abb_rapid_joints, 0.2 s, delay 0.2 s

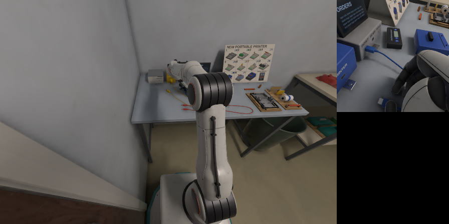R joints -8 30 83 -62 68 110, 781 -37 8, 41 7 -91, -2 -100 -8, 7, tips 25 46 154, 25 86 156, 9 62 105, -14 57 94, -31 57 83. Torso joints 346. Base. Camera 21 152 562, 68 -4 -73, -5 -100 0
MoveAbsJ [-7.5,29.8,83.3,-61.9,68.1,109.7], vmax, fine, tool0;
g_MoveTo 6.8;
Set_thumb [24.8,45.9,154.4];
Set_index [25.1,86.2,156.5];
Set_middle [8.8,62.0,104.7];
Set_ring [-14.0,57.1,93.8];
Set_little [-30.9,56.6,83.3];
Set_torso [346.0];
Set_base [0.0,0.0,0.0];

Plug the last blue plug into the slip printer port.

MoveAbsJ [-4.6,28.7,83.4,-51.6,63.7,106.0], vmax, fine, tool0;
g_MoveTo 0.3;
Set_thumb [24.8,50.2,153.3];
Set_index [26.1,83.1,155.5];
Set_middle [8.9,61.3,99.7];
Set_ring [-14.0,57.1,90.4];
Set_little [-29.3,56.4,80.0];
Set_base [0.0,0.1,0.0];
